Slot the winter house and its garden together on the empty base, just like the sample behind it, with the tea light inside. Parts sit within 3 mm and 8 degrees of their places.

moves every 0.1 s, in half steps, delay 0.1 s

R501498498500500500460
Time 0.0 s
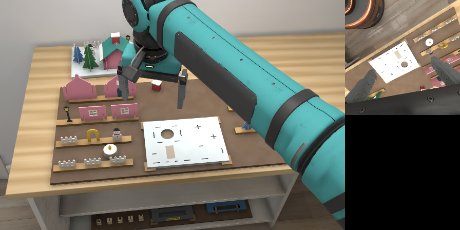C547 R496644398500600500402500518110

R494506500500500500460
R483520504500500500460
R467542511500498500463
R452562517
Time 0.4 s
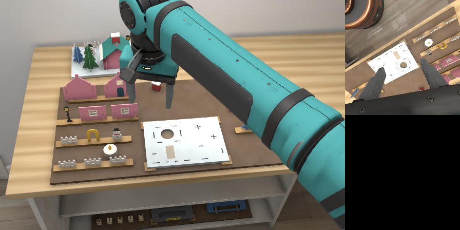C547 R493648399500600500402500518051

R441576520502498501500
R434582522502496501500
R434584522
R435586524500496500500
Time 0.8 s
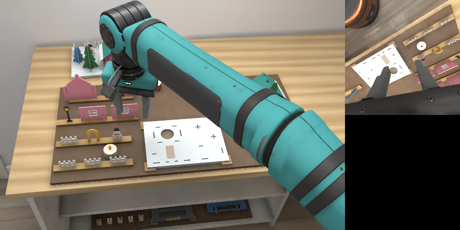C547 R481663404500600500401500515050

R438588521500496500500
R443592520
R452594517
R463594513
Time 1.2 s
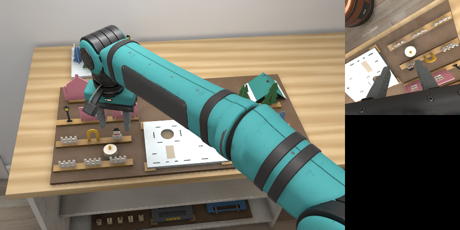C547 R470681408501600500401501514050

R475582508
R487564502
R497538500
R501516498
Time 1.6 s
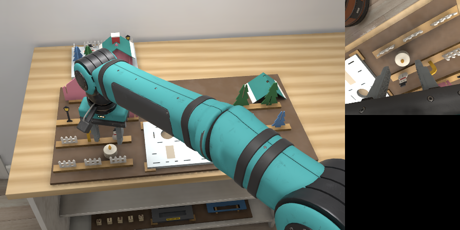C547 R466694409501600500401501514050

R501502498502498501500
hold
hold
hold
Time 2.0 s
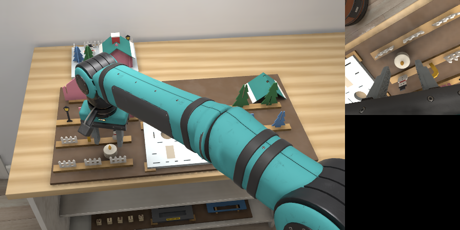C547 R466695409500600500401500513050

hold
R503496497
R504494495
R504492495
R503494497
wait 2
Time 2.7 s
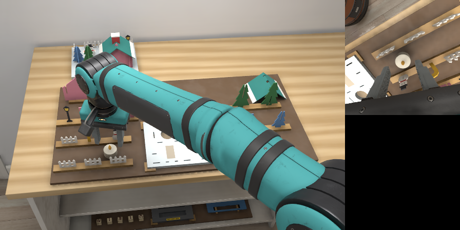C547 R466694409500600500401500513050

R500506500
R500516500
R500524500
R501526498
R503526497
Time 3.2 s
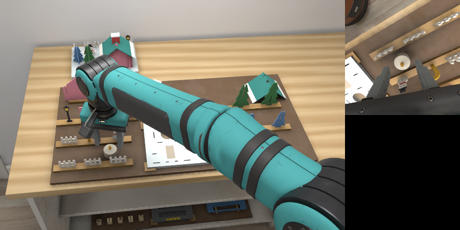C547 R466698409500600500401500513050

R501526498
R501520498
R501514498
hold
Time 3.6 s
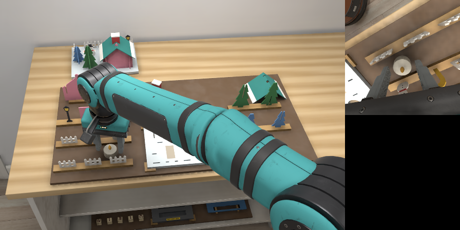C547 R466703409500600500401500513050

R500502497
hold
hold
hold
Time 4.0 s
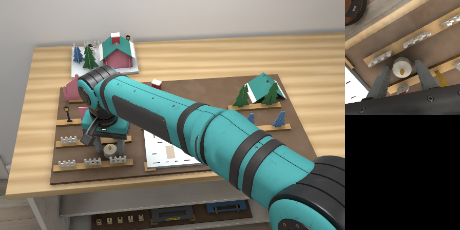C547 R466703409500600500401500513050

R503496497500500500460
R501496498500500500460
R501496498500500500462
R501498498
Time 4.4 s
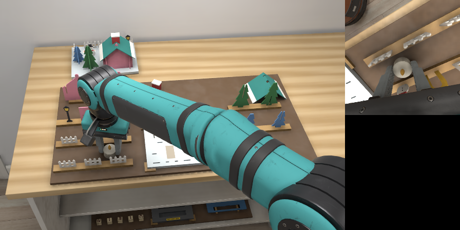C547 R466703409500600500401500513034

R501494498
R504478498
R506458500
R519438506
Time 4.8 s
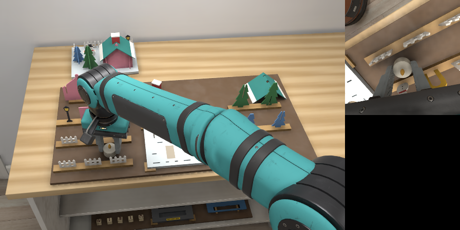C547 R466700409500600500401500513034

R536432513
R561438523
R583454532
R598474539
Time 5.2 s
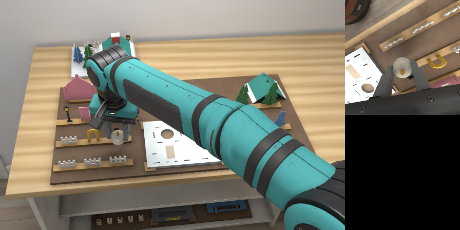C547 R476690413500600500401500513034

R607488541
R607502541
R603514540
R586530534
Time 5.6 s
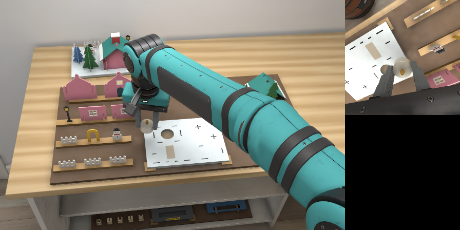C547 R495690422500600500401500513034

R567542526
R541546514
R519540506
R506524500
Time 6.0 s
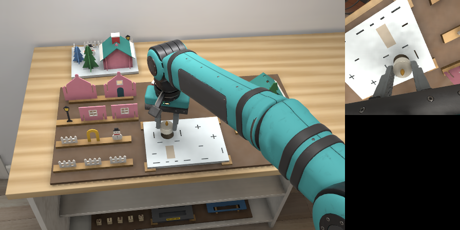C547 R504698425500600500401500513034

hold
hold
hold
R503498497
R503500497
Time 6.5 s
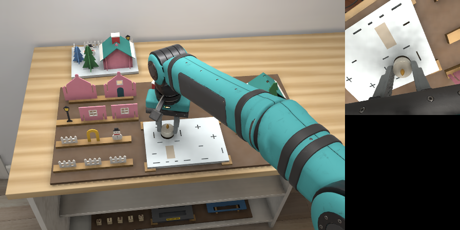C547 R504699425500600500401500513034

R503504497
R501508498
R501508498
R501508498
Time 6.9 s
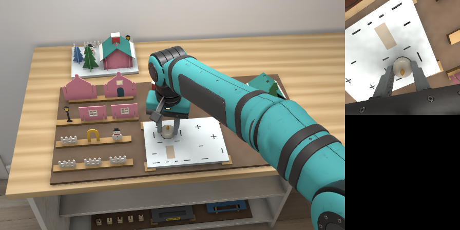C547 R505701425500600500401500513034

R501508498
R501508498
hold
hold
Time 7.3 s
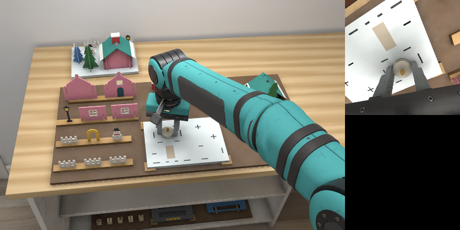C547 R505703425500600500401500513034

hold
R501498498500500500510
R500494497
R498476496
R492458491502504501500
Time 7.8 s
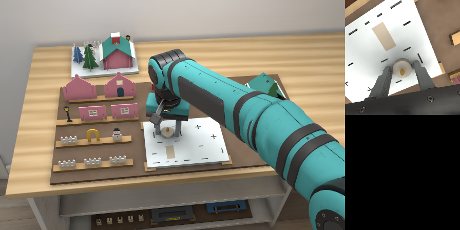C547 R504702425500600500401500513044

R477448478502520501500
R459452465500538500500
R445464453500560500500
R441478452499574502500
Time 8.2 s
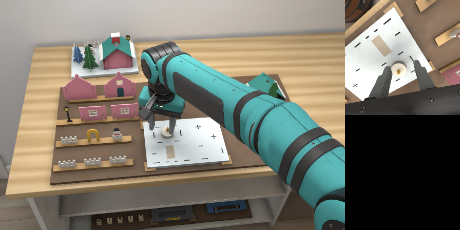C547 R498694420500600501406500534044

R442490451499584502500
R444496452499586502500
R444498452500586500500
R444500452500584500500
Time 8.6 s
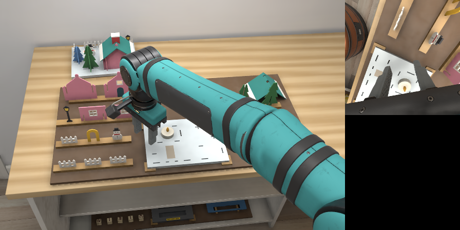C547 R487693411500600501437500578044

R438502450500584500500
R436506448499578502500
R444520455499556502500
R460534466499532502500
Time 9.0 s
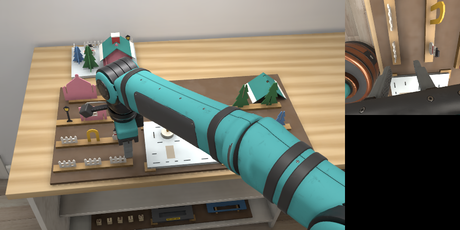C547 R475694402500600501481499598044

R479540482
R492534491499504502500
R500518494
R501506498
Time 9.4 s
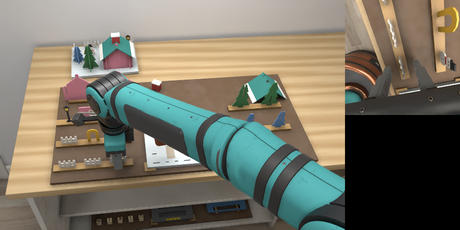C547 R472701400500600500487500599044

R501498498
hold
hold
R501496498500500500460
R501496498501500498460
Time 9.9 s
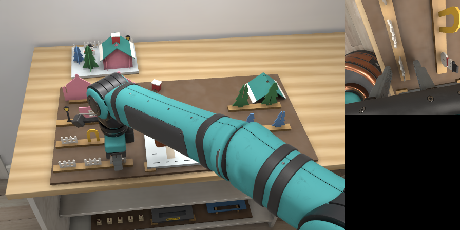C547 R472702400500600500487500599044

R501496498501500498461
hold
R501498498
hold
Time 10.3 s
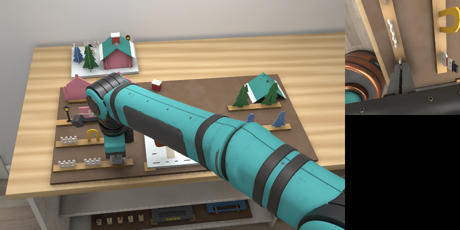C547 R472701400500600500487500599002

R501496498
R501484498
R504470498
R518456500
R538452501
R570462501
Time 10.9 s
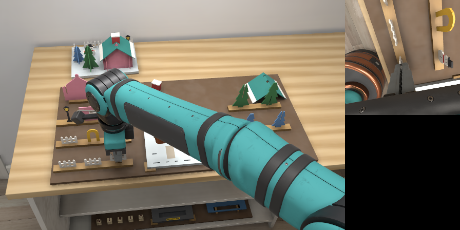C547 R474696400500600500487500599002

R595478505
R614488505
R621492506500500500500
R624494506
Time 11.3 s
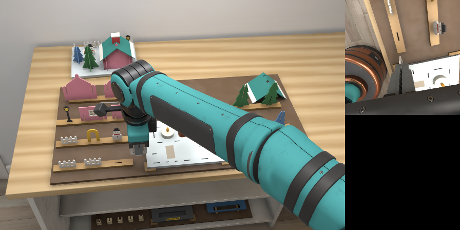C547 R492692402500600500487500599002

R624494506
R623494507
R621496506
R608506505
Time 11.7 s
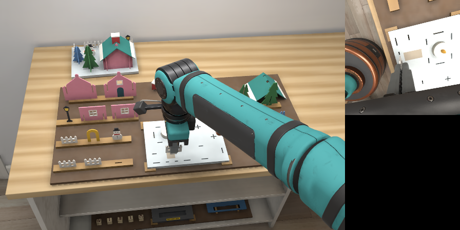C547 R514692403499600500487500599002

R590516505
R560528504
R533530502
R513522498
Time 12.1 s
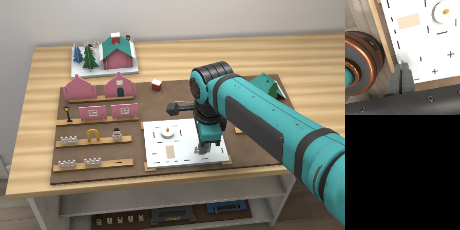C547 R529695404499600500487500599002

hold
hold
hold
R501498498
R501502498
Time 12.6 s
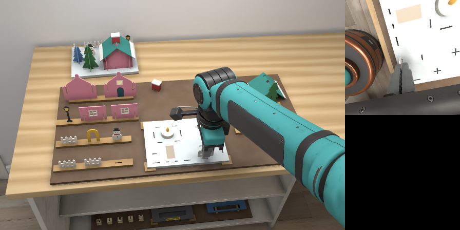C547 R530698404500600500487500599002

R501506498
R501510498
R501512498
R501512498
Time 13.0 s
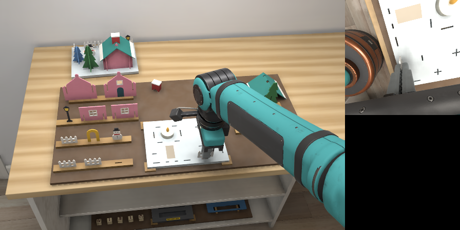C547 R530699404500600500487500599002

R501508498
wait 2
R501498498500500500514
R500494497
R497478497
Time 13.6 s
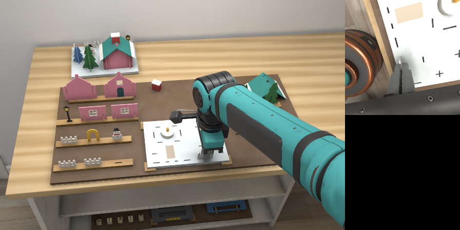C547 R530701404500600500487500599002

R487460497
R461454493
R431460491
R401476490
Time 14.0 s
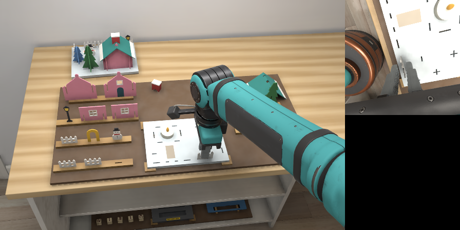C547 R525694404500600500487500599016

R383488490
R374498487
R373498489
R374500487
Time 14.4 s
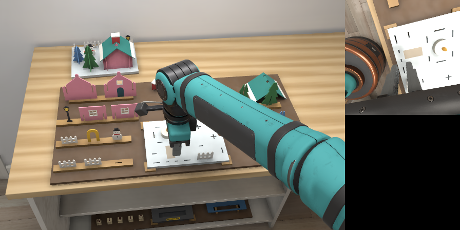C547 R504693402501600500487500599016

R373498489
R371498488
R373498486
R375500486
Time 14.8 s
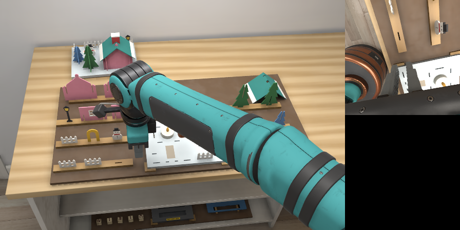C547 R480693400501600500487500599016

R381506488
R403520491
R431532494
R464538496
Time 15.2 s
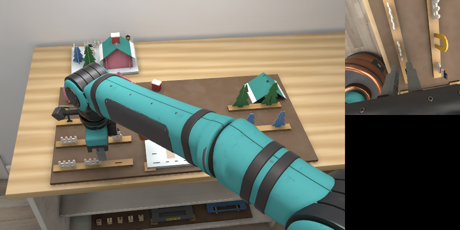C547 R459695398501600500487500599016

R487536497
R498522499
R501508498
hold
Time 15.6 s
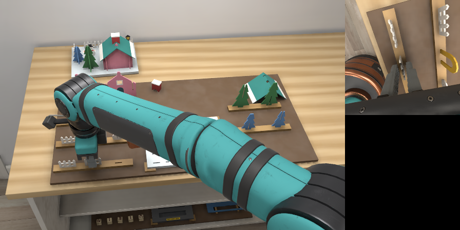C547 R456701398500600500487500599016

hold
hold
R501498498500500500484
hold
hold
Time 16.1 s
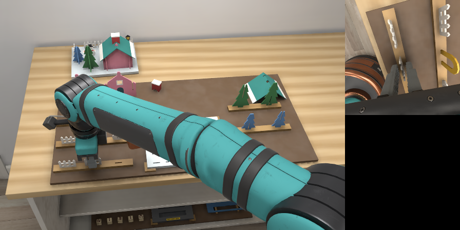C547 R456701398500600500487500599003

hold
R503488497
R503474497
R514460499
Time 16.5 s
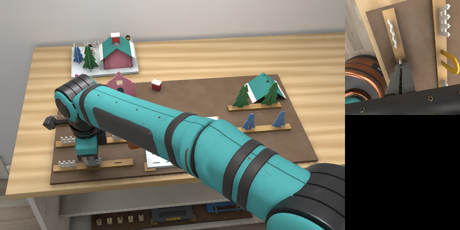C547 R456701398500600500487500599002

R531452500
R560458504
R590470505
R614484508
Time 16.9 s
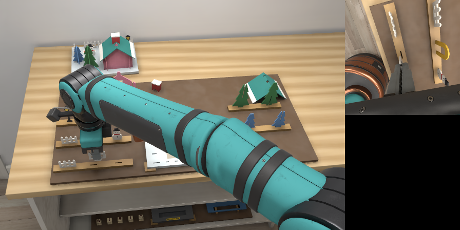C547 R463693399500600500487500599002

R625490507
R628494507
R628494507
R630494508
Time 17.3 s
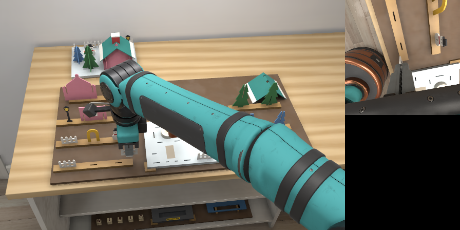C547 R486692400499600500487500599002

R630494508
R623500507
R608510505
R581520503
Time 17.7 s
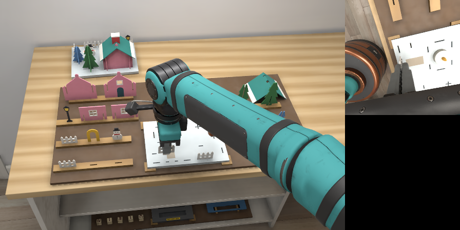C547 R509692402499600500487500599002

R551530502
R524528499
hold
hold
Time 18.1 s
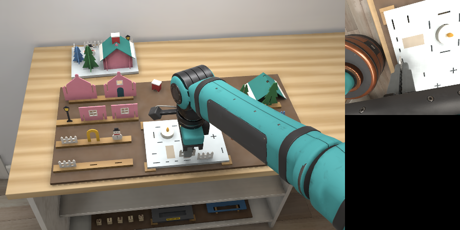C547 R518697403500600500487500599002

R501498498
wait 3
R501498498
R501500498
R503506500
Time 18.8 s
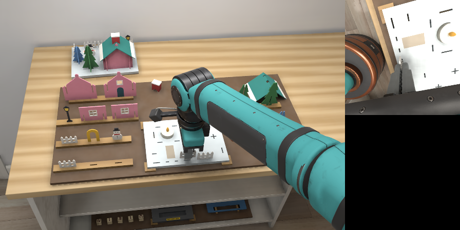C547 R518698403500600500487500599002

R501510498
R501514498
R501512498
R501508498
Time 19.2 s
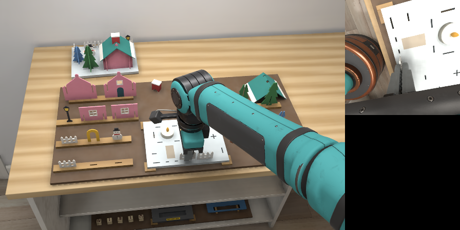C547 R518700403500600500487500599002

hold
R501498498502500501500
hold
hold
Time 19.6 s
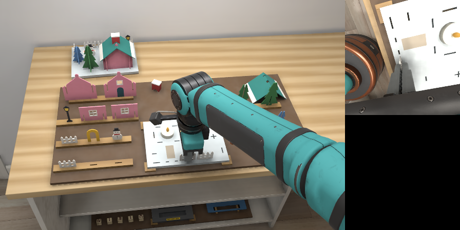C547 R518701403500600500487500599002

R501498498500500500514
R501492498
R497478497
R490460497
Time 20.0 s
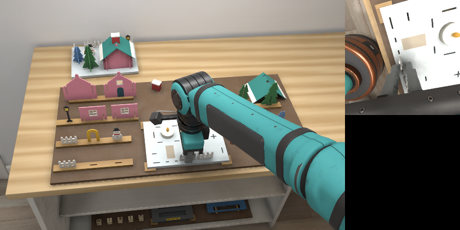C547 R518700403500600500487500599016

R468456494
R441460492
R411476490
R394488489
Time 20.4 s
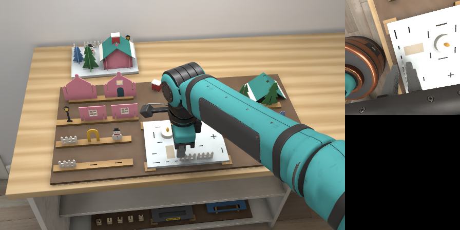C547 R508693402500600500487500599016

R384496488
R381498488
R381498488
R381500488
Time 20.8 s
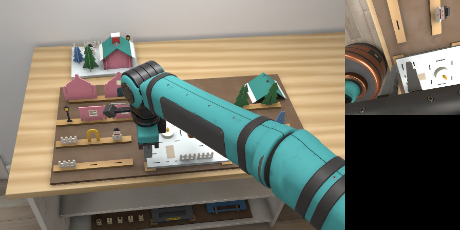C547 R486693400501600500487500599016

R381500488
R380498487
R381498486
R383500487
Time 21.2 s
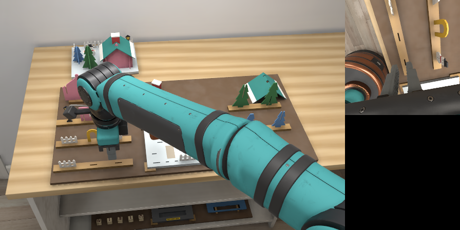C547 R464693398501600500487500599016

R386502489
R393506490
R416520491
R444534492
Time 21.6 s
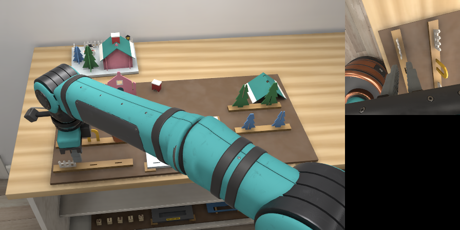C547 R444695396501600500487500599016

R473538495
R490534497
hold
R501508498
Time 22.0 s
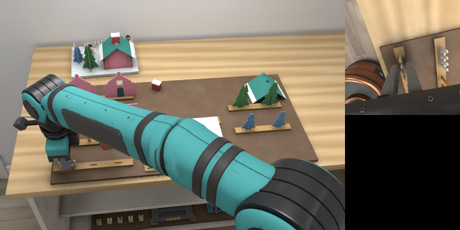C547 R440701396500600500487500599016

hold
R501498498
hold
R503496497500500500484
hold
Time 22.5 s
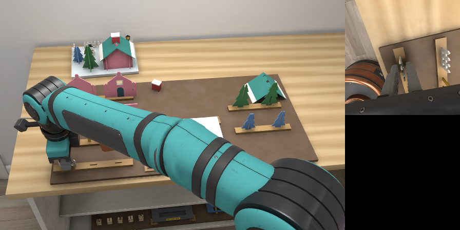C547 R440701396500600500487500599016

hold
hold
R501494498
R501484498
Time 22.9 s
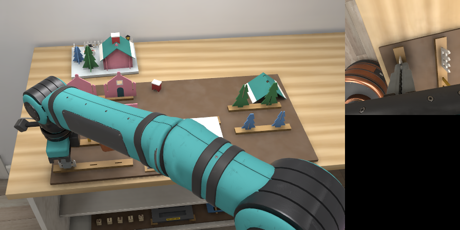C547 R440701396500600500487500599002

R504470498
R518458500
R538452501
R568460503
